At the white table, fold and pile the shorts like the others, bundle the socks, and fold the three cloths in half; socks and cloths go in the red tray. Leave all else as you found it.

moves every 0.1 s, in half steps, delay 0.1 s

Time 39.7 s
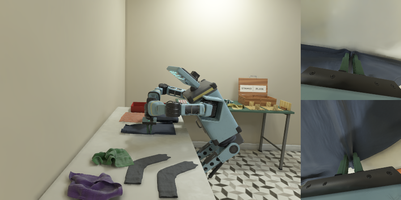C510 R501646725500599489400500504011e530573799 L499646671500599510400500504013e536580599

R501510502500500500495 L499502498500500500495
R501510502500500500495e500498500
Re499496498 Le500496500
hold
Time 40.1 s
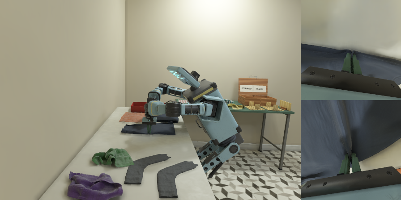C510 R501646725499599489400499504008e530572800 L499645671500599511400500504004e537579599

L500502500
hold
R501510502501500497500
L499502498
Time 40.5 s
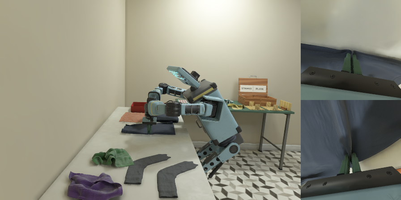C510 R501646725499599489400499504008e530571799 L499645671500599510400500504004e536579599

hold
hold
R501494502 L499488498
R501478502 L499472498
R500462500 L500460500
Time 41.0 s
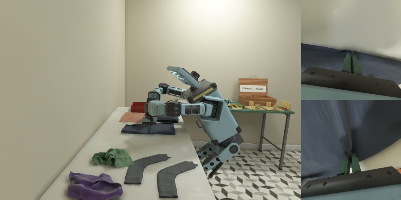C510 R501645725500599489400500504008e530571799 L499645670500599510400500504004e537579599

R500454500 L500454500
R500446500 L500448500
R498442501 L498444501
R498440501 L498442501
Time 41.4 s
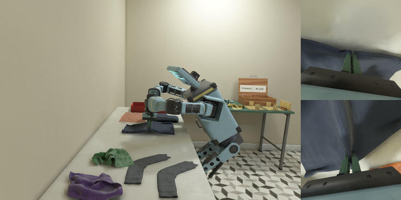C510 R501636725500599489400500504008e532567800 L499635670500599510400500504004e537575599

R499442503 L500444500
R500446500e509472500 L500448500
R500450500e510468497 L500452500
R500458500e508476498 L500458500
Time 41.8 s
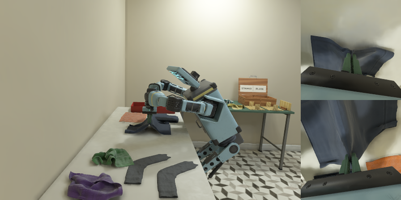C510 R501623725500599489400500504008e533561800 L499623671500599510400500504004e538569599

R500464500 L500464500
R500480500 L500482500
L500494500
R500500500
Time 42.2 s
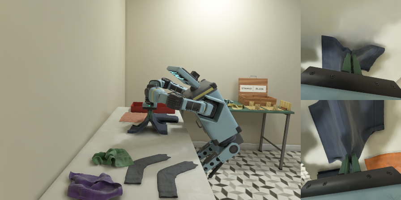C510 R501616725500599489400500504008e535558800 L499616671500599510400500504004e539566600

L499500498500498500500
hold
L500500500500500500500
hold
Re495522507
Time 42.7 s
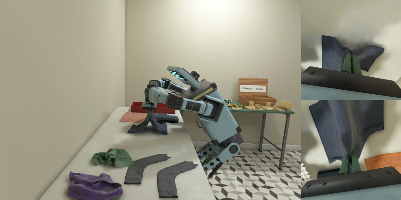C510 R501616725500599489400500504008e535558800 L499615671500599510400500504004e539566600

Re488542506
Re488546506
Re488546504
Re488546499
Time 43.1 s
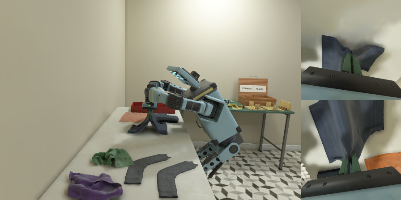C510 R501616725500599489400500504008e533564801 L499616671500599510400500504004e539566600

Re488548499 Le504492498
R500492500e490536498 L499490498
R500474500 L500474500
R500464500 L502464499
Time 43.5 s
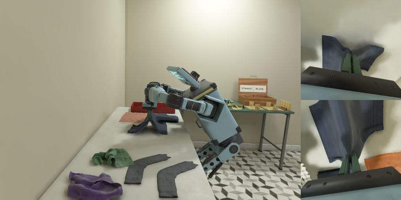C510 R501615725500599489400500504008e531574801 L499615671500599511400500504004e539565600

R500456500 L502456499
R500456500 L500456500
R500454500 L500456500
R500452500 L500452500
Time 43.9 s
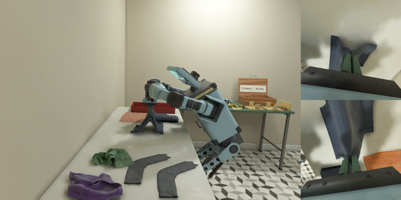C510 R501606725500599489400500504008e531570800 L499606671500599511400500504004e540562601

R500452500 L500450500
R500450500501502502500 L498450501500502500500
R501446502501508502500 L496448500501508502500
R501444502502514504500 L487446502499514503500
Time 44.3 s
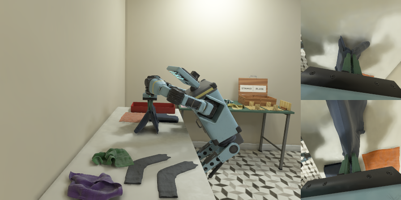C510 R501596725499599489400500504008e531565798 L499595671500599511400500504004e540557603

R501442502501520506500 L474440507500520504500e497472529
R505442504501524506500 L461442511500524504500e492474540
R507446505501526506500 L450446512501526506500e486480548
R508456503501526506500 L446458514501526506500e485486550
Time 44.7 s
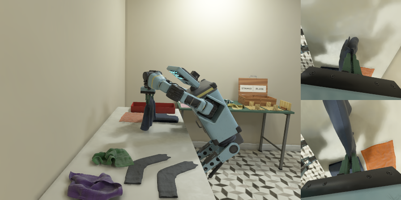C510 R502583726495599490402496518008e533558796 L493583672499599511402497519004e539552609

R507470501503526505500 L452472516502526508500
R508480498504528507500 L458482515502528508500
R507486496504528507500 L460486514502526508500
R507490496504526507500 L463490515503526505500
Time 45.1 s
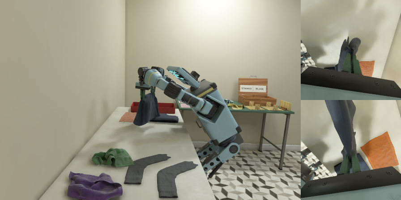C510 R503576726488599494408491538008e535552795 L483576675496599513408491538004e536550619

R507492496503526505500 L464494518503526505500
R508496494503524505500 L466498517504524507500
R505498493505522504500 L470498516504522507500
R505498493505520504500 L473498514503520505500
